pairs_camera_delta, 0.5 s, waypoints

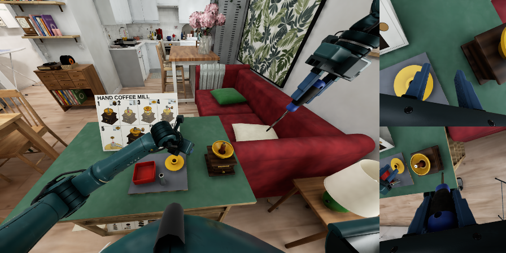R 327 -85 366, -29 71 64, 96 19 22, 33. L -16 96 557, 29 35 89, 85 33 -41, 40. Base. Head -6 40. Camera 1407, 0 -77 -64

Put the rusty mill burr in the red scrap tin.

R: position x=+0 y=+0 z=+0 rotation rx=+0.0 ry=-0.1 rz=+0.0 grip=-33 | L: position x=+159 y=-41 z=-35 rotation rx=-0.1 ry=+7.9 rz=+7.1 | base forward=+0 left=+0 turn_left=+0.0 | head pan=-0.2 tilt=+0.0
